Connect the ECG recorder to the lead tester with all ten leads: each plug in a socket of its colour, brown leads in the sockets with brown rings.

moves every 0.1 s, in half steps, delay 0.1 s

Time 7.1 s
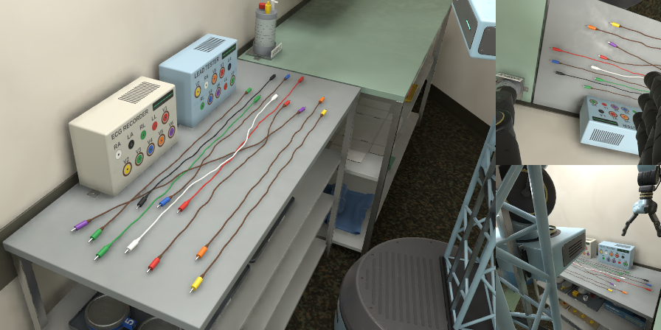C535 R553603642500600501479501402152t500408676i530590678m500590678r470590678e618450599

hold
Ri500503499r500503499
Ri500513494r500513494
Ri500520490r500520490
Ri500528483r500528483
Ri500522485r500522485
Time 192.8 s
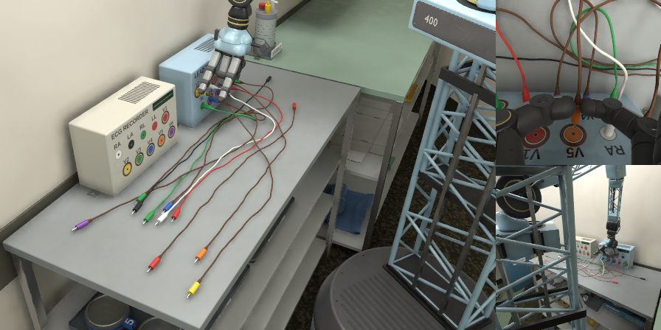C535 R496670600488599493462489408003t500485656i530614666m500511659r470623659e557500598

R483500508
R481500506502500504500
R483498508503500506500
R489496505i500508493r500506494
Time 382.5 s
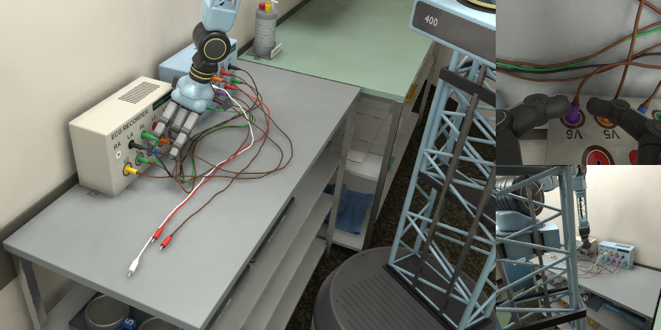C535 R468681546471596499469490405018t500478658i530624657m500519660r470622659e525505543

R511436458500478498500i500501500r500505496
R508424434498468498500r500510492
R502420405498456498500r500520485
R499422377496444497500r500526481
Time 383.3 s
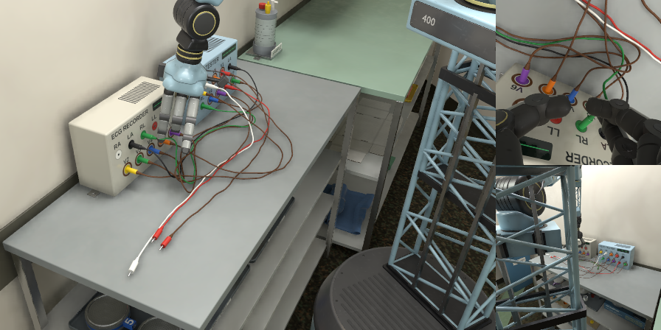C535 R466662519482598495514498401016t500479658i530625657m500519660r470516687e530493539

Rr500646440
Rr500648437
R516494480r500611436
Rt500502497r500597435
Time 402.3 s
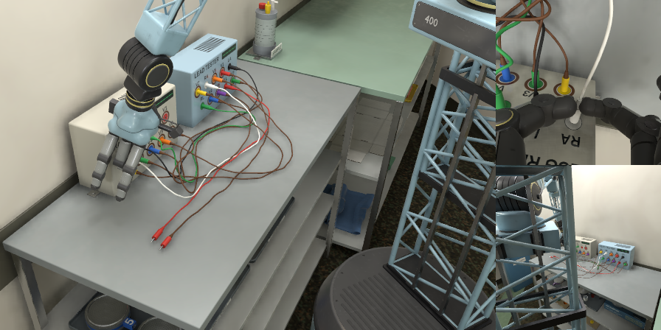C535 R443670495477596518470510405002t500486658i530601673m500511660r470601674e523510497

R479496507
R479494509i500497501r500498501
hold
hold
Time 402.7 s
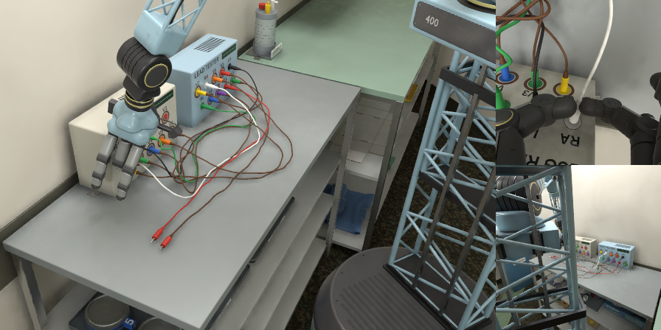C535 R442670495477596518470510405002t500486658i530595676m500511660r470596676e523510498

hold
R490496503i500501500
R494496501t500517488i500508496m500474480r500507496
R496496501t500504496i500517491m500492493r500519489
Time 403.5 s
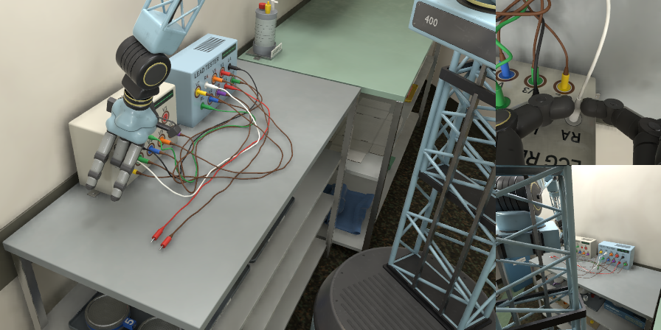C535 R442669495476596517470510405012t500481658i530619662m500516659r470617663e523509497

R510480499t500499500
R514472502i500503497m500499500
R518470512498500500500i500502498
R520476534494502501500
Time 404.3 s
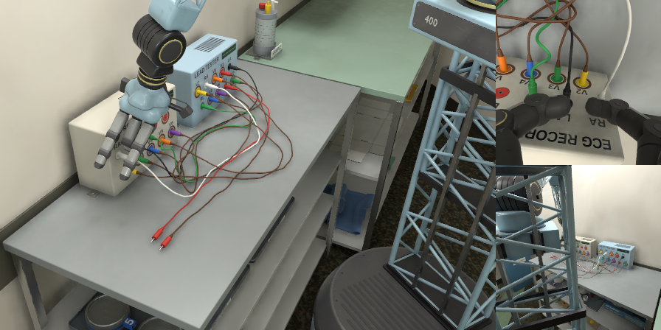C535 R449662506473596509470501405016t500479658i530625657m500518660r470625657e527497512

R521502558484500504500
R511506537490500503500
R505508524494500501500
R502506514
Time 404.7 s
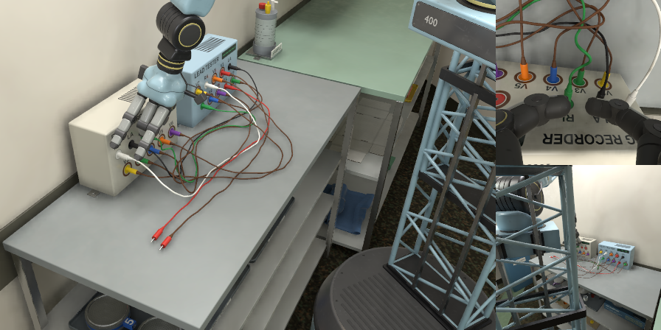C535 R453662516470595500470490405016t500479658i530625657m500518660r470625657e528496526

R501504508
hold
hold
R500512500
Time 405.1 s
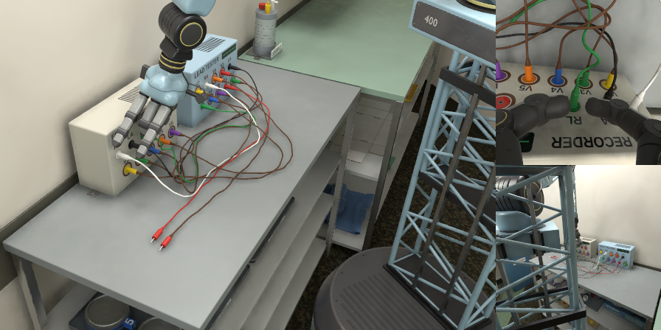C535 R453663518471596499470490405016t500479658i530625657m500518660r470625657e528496528

R500524500
R502530498
R500524498
R500518500
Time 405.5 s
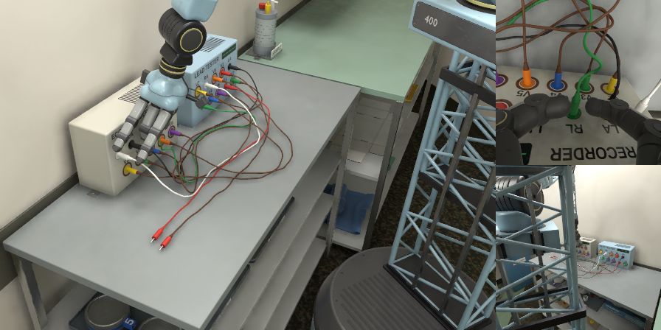C535 R454668518471596499470490405016t500479658i530625657m500518660r470625657e526500526

R498514502
hold
R500502500
hold
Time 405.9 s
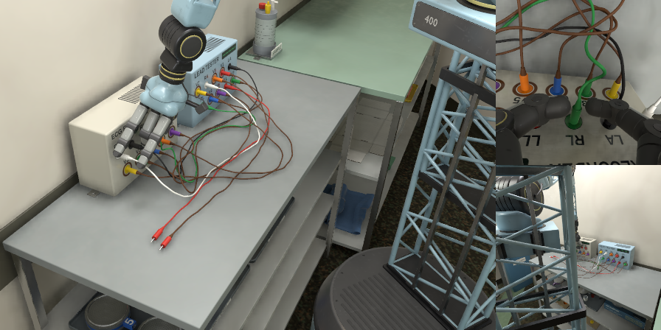C535 R453670518471596499470490405016t500479658i530625657m500518660r470625657e525502526

hold
Rt500501500m500499500
R498498500t500505500m500495500
hold
Rm500495500
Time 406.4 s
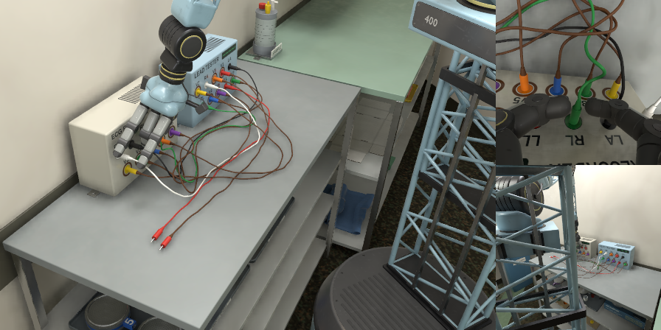C535 R453670518471596499470490405012t500481658i530625657m500516660r470625657e525501526

Rt500504500m500495500
Rt500498500m500495500
Rt500499500m500499500
Rt500508495i500497503m500487492r500498502
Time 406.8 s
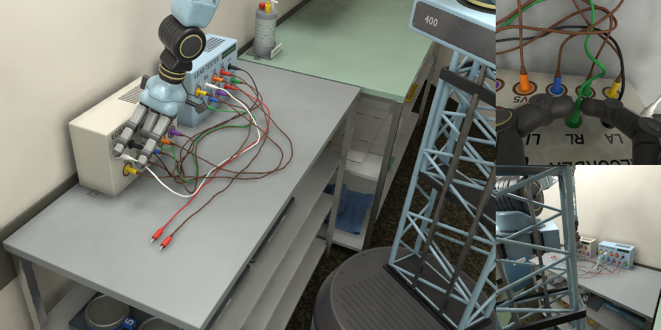C535 R453670518471596499470490405006t500483658i530625657m500511661r470625657e525501526

R498500500t500517489i500493506m500476482r500494505
R498498500t500523485m500469474r500492507
R494496501t500521485i500492506r500492506
R490496501t500523485i500492506m500467474r500492506
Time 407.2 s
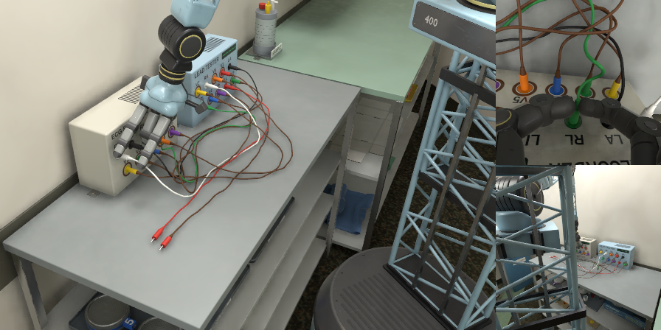C535 R453670518471596499470490405002t500485657i530618662m500510659r470619662e525502526

R486496504i500492506r500492506
R484496504i500492505m500466473r500492505
R485494506t500523484i500492505r500492505
Ri500492505r500493504
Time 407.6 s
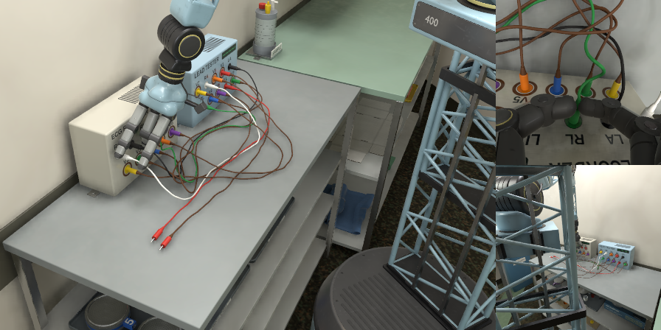C535 R453670518471596499470490405001t500485657i530609669m500510660r470609669e525502527

Ri500492505r500492504
hold
hold
Rm500465472r500491504
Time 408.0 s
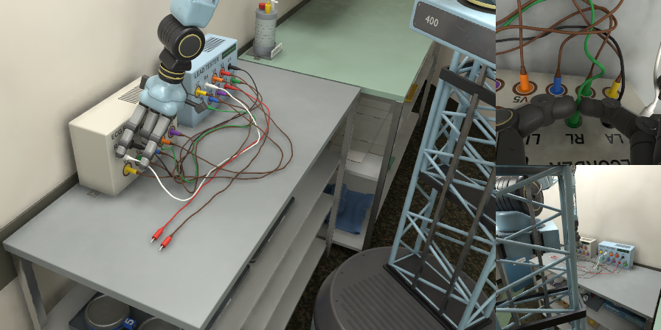C535 R453670518471596499470489405001t500485658i530602674m500510660r470605671e525502527

Rr500494503
R488496503t500519487i500502498m500472478r500497502
R492498503t500507494i500513492m500489491r500506497
R496496501t500496500i500520486m500505499r500511493
R498496500t500494500i500520485m500509500r500511493
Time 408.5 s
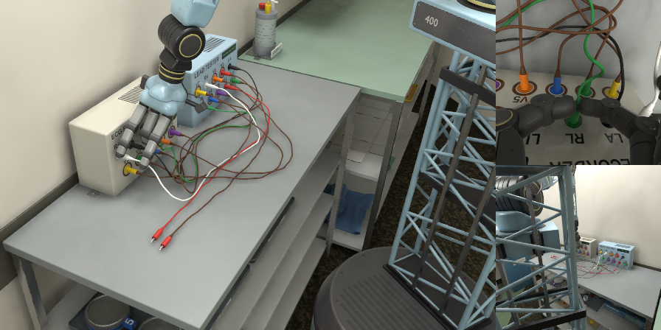C535 R453670518471596498470489405001t500485658i530605671m500510660r470606671e525502527

R498496498t500494501i500510491m500510501r500515488
R501498496t500495500i500506495m500507501r500511491
R502496498t500498500m500502500
R502492500
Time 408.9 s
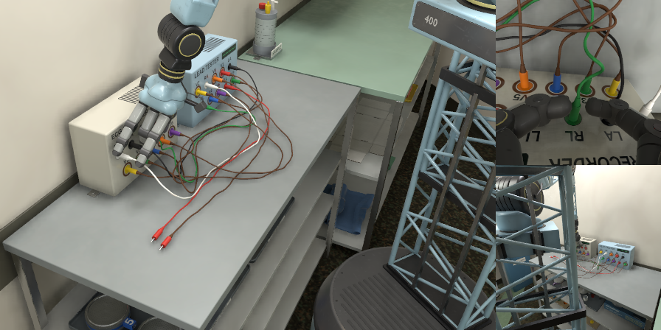C535 R453669518471596499470490405016t500479658i530623658m500519660r470621660e525501526

R504484499m500499500
R508478497t500501500
R511468493
R515460490
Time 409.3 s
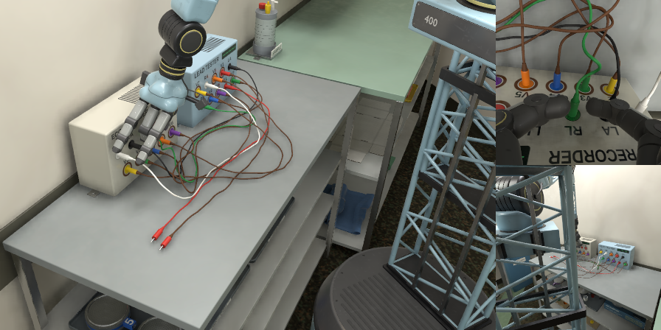C535 R453666518471596499470490405017t500479658i530625657m500519660r470624657e526498526

R514462484500494500500
R513470474500484498500
R509484459500470498500
R501492447499460496500
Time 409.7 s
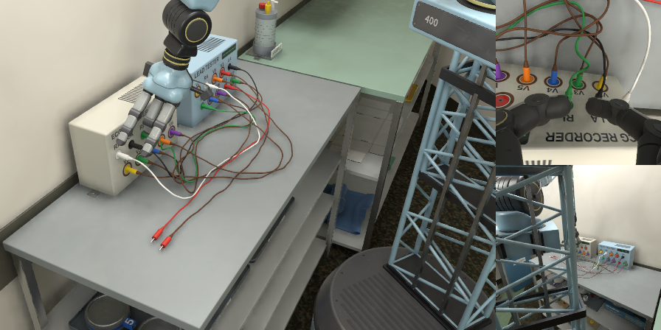C535 R457659513471596497477490403016t500479658i530625657m500519660r470624657e530492528

R497498428499450496500
R491500414501444496500
R490504405501440496500
R489506401501440494500
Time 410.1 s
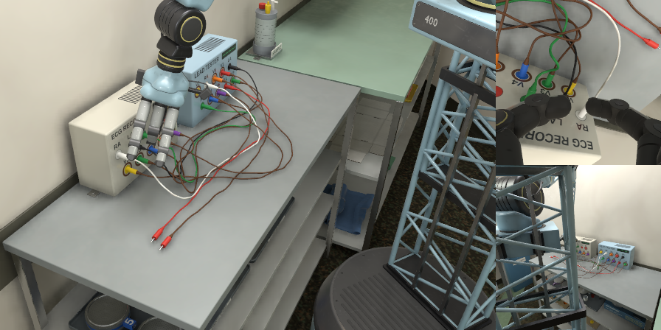C535 R456658500476596490508491401016t500479658i530625657m500519660r470624657e529495535

R492508402501440494500
R496508404501438496500
R501514409503438496500
R505518415503440496500
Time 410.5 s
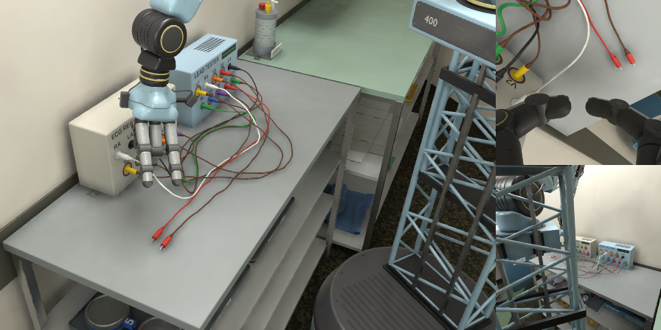C535 R455660480486598483549492413016t500479658i530625657m500519660r470624657e524508542

R511528426504440498500e475572493
R517536439504440498500
R523546459506442499500
R525550477506446499500
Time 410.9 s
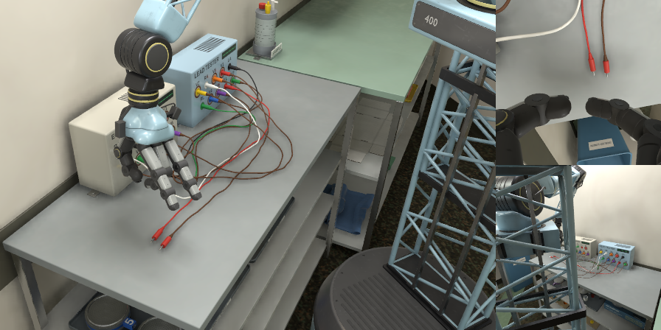C535 R457666464497599483584493446016t500479658i530625657m500519660r470624657e518525539

R527552493504452499500
R525550505502460500500
R519544510502472502500
R515532508500484502500
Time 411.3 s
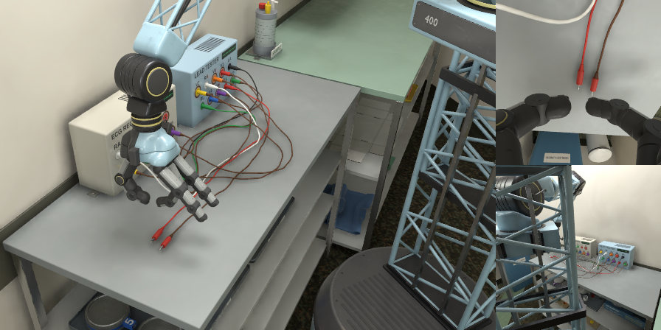C535 R462677463502599486597494475016t500479658i530625657m500519660r470624657e516534539

R509518505500492500500
hold
hold
hold
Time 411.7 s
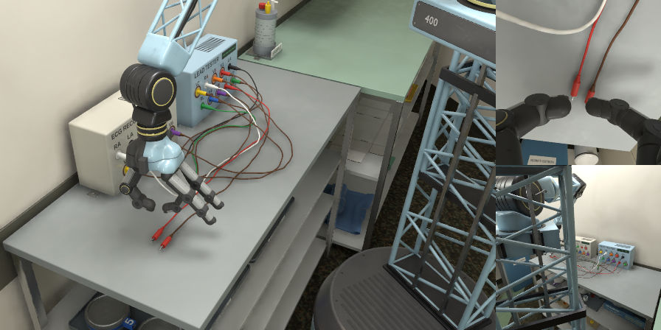C535 R464680463503599487598495480016t500479658i530625657m500519660r470624657e516535540

R504518501500504500500
R509538505500508500500
R511552507500510500500e495530495
R511550507500512500500e495530495
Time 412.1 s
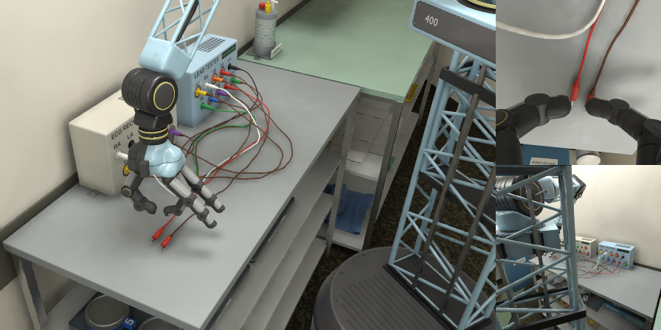C535 R465684464503599487597494478016t500479658i530625657m500519660r470624657e516537539

R509546507e497524494
R504538503500504502500e497520490
R500526500e497518492
R500516500
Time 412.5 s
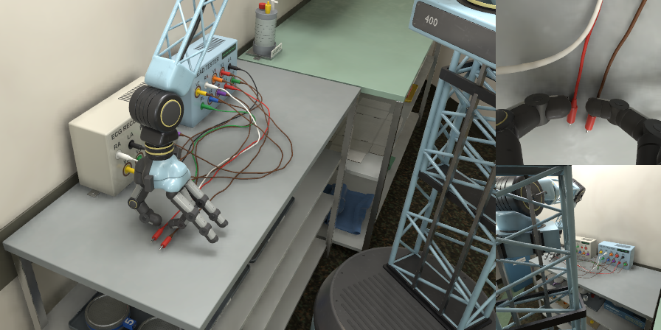C535 R466693465502599486596495472016t500479658i530625657m500519660r470624657e515543537

R500508502
hold
hold
Rt500495501m500504500
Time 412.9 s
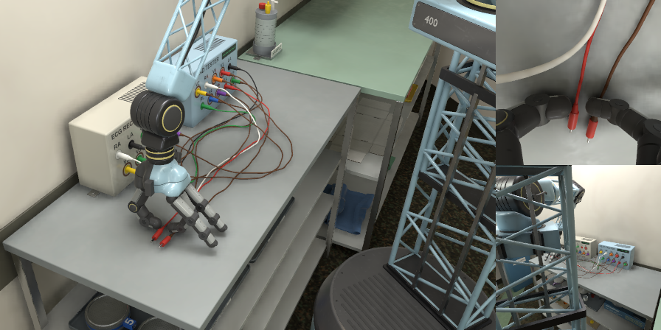C535 R466695465501599487596495472015t500480657i530625657m500519660r470624657e515544537

Rt500490501m500509500
Rt500484502m500514500
R502502500t500480502m500517500
Rt500481502m500509500
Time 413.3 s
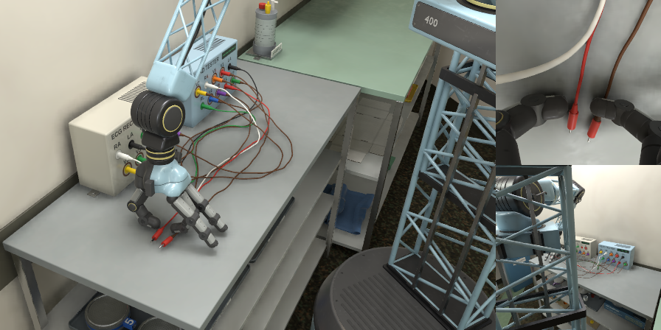C535 R466695465501599487596495472029t500474657i530625657m500526660r470624657e515544537

Rt500484502m500503500
Rt500488502
hold
R500504498t500495503m500499500
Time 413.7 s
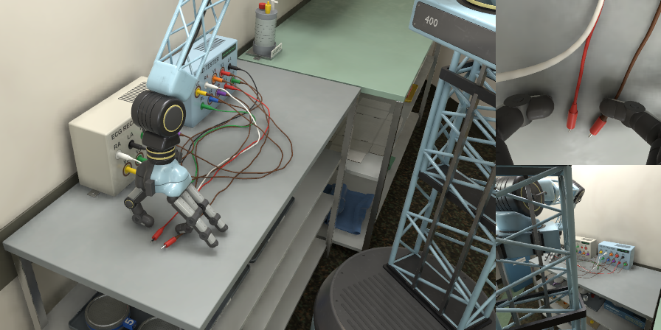C535 R466695465501599487596496472053t500459656i530625657m500535660r470624657e515544537

R499504494t500497503
R499504490t500498503
R500506488500500498500t500500503
R500506486t500501503
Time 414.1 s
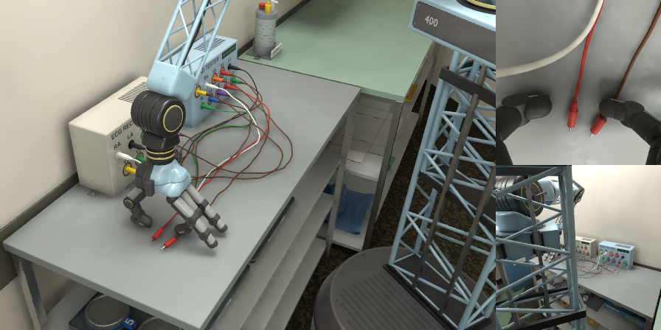C535 R466695464500599487596496472053t500458657i530625657m500534660r470624657e515544536

R502506484t500502503
R502506486t500503503
Rt500503503
Rt500503503
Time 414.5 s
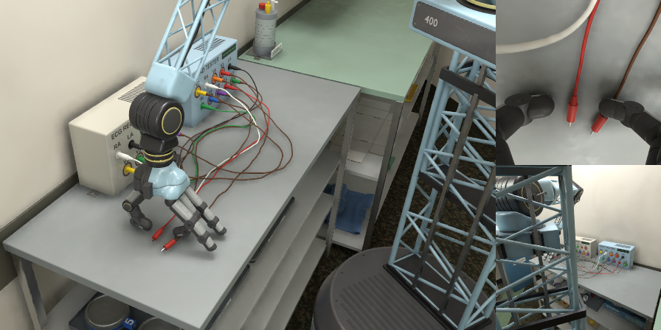C535 R465695462500599487596496472050t500461658i530625657m500534660r470624657e515544534

Rt500503502
Rt500503502
hold
hold
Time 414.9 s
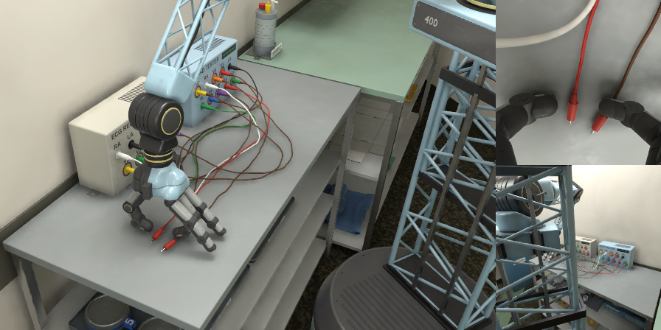C535 R465695461500599487596496472046t500465659i530625657m500534660r470624657e515544534

R504496499t500501500m500497500
R502488500t500504499m500494500
R498484500t500507499m500491500
R495486505t500510499m500489500
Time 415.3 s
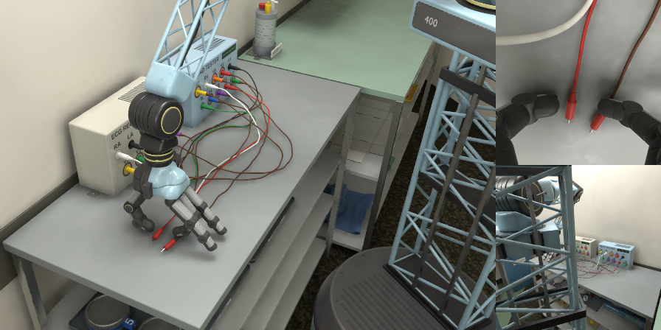C535 R465693461501599487596495472040t500467658i530625657m500530660r470624657e515543534

R493492505m500493500
R492496503t500505497i500498502m500492496r500498502
Rt500497500i500499500m500499500r500501500
R498500500t500499500m500497501
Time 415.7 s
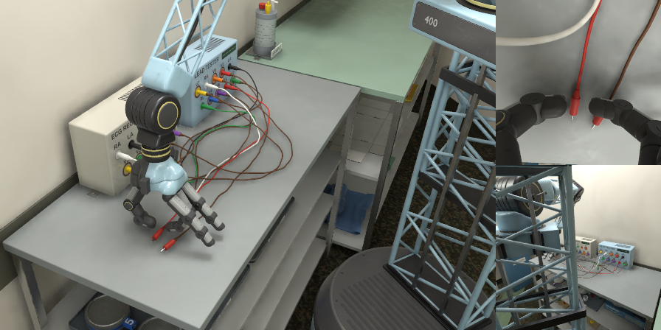C535 R464692462501599487596495472021t500475657i530624657m500520658r470624658e515543535

R500504500t500502501i500501499
R500506500t500505500
R500512500t500503499m500497499
R500518500t500510495i500501499m500484491r500499501
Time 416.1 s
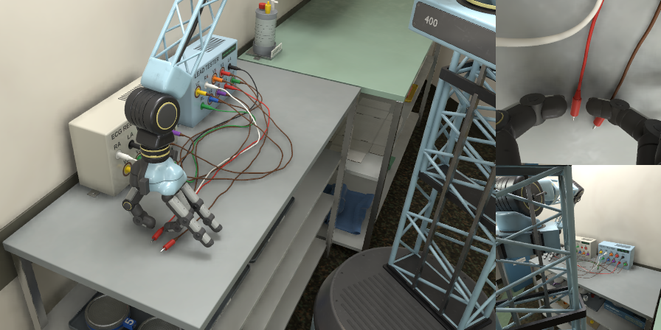C535 R464693462501599487596495472020t500476658i530621660m500519660r470623659e515543535

R502520498t500501500i500503497m500501500r500502498
R502514498t500501500i500503498m500500501r500502498
R500506500t500499503i500505496m500509505
R500504500i500503497m500504502r500503497
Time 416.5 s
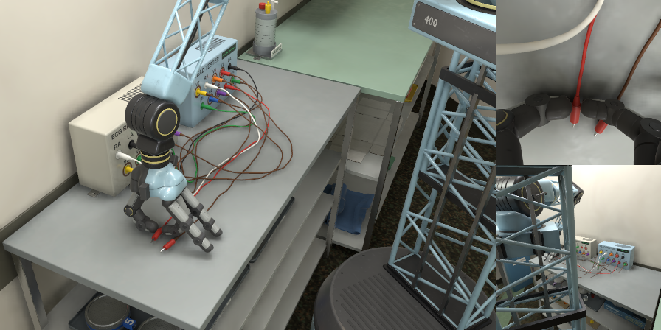C535 R464696462501599487596495472011t500480656i530623659m500515659r470622659e514546534

Rt500498503
Ri500501499
Rt500500502i500502498m500499500r500503498
Rt500504502m500496501
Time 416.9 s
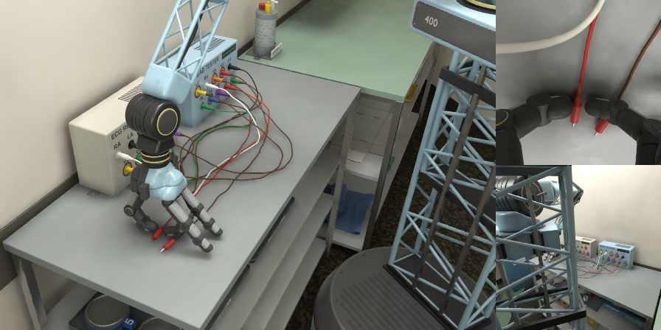C535 R464695462501599487596495472013t500481656i530622659m500518660r470622659e514545534

R502506500
Rm500495500
Rt500498501m500499500
R502508502t500500499i500502498m500495497r500498502
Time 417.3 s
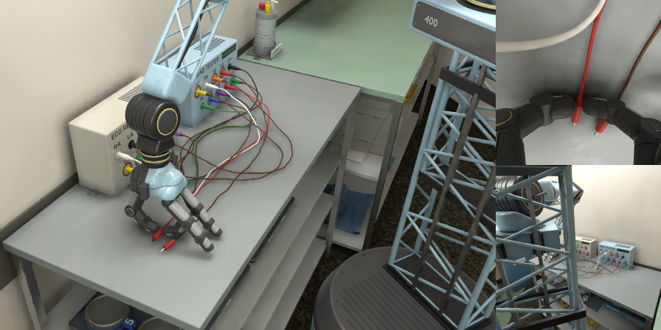C535 R464695462501599487596496472007t500484657i530622660m500515660r470624657e514545534

Rt500502499i500501499m500495497r500496503
Ri500500499r500495504
Rm500496499r500496503
hold
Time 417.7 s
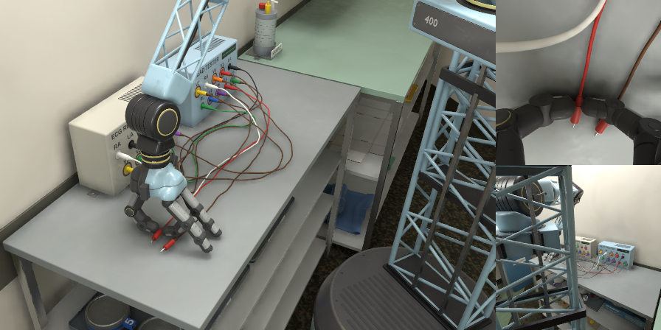C535 R464696462501599487596495472006t500484656i530620661m500513659r470621660e514546534

Ri500503498r500498502
hold
hold
R502502502
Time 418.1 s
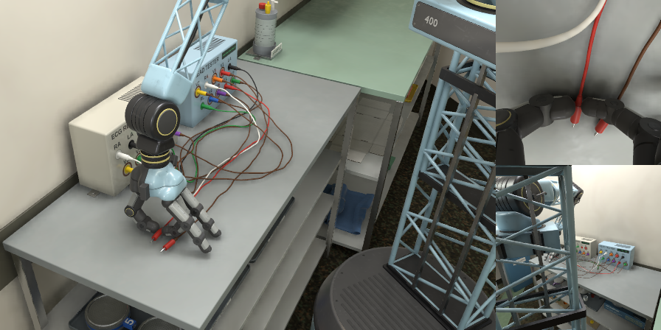C535 R464696462501599487596495472006t500484656i530620661m500513659r470618662e514546534

R502498502
R500490502
R500482500i500499500
R500476500i500499501m500495498
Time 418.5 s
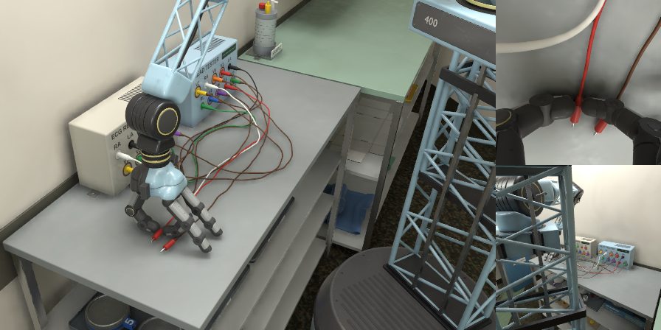C535 R464695462501599487596495472006t500484657i530621660m500513660r470618663e515545534

R502478500i500497502r500498501
R500486500t500503499i500496503r500498502
Rt500504498m500495497r500497502
Ri500495503m500494497r500496503
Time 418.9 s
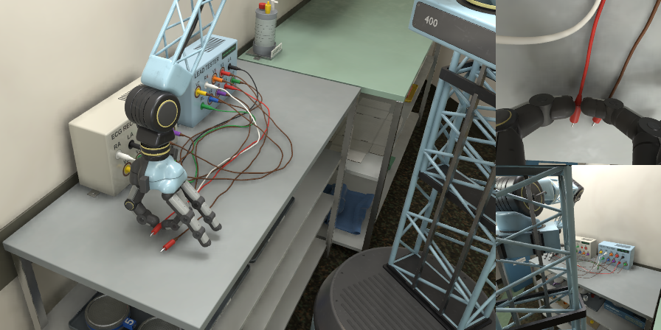C535 R464691462501599487596495472005t500484657i530618663m500513660r470617663e515541535

Rt500505498i500495503m500493497r500497502
Ri500508494r500508494
Ri500512491r500513490
Ri500511491m500493496
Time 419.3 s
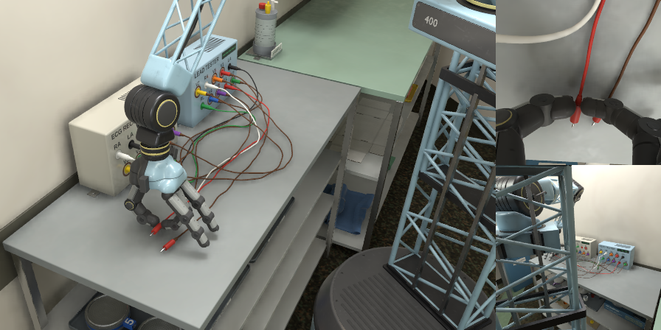C535 R464691462501599487596495472004t500485657i530619662m500513660r470618662e515542535

hold
hold
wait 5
Rt500503498i500501499m500494497r500499501
Rt500507496i500497502m500488493r500495504
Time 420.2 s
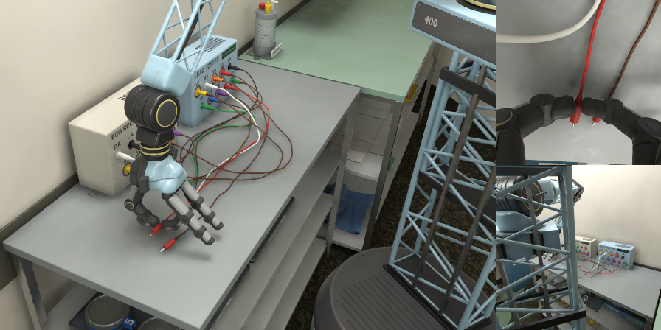C535 R464691462501599487596495472004t500485657i530623659m500512660r470624657e515542535

Rt500511494i500493506m500482490r500492507
Ri500492506m500483490r500492507
Ri500494505r500492506
Ri500495504r500492506
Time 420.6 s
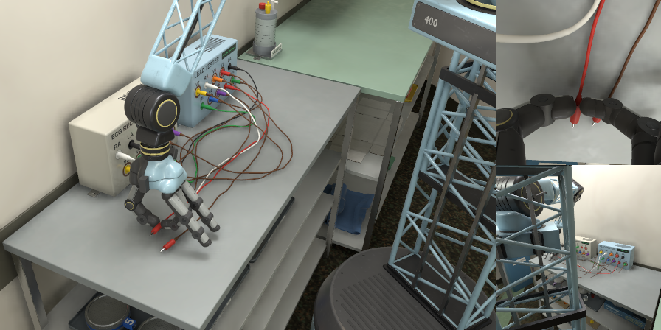C535 R464691462501599487596495472003t500485658i530613667m500511659r470615665e515542535

Ri500493504r500493505
Ri500496502r500493505
Rr500496503
hold
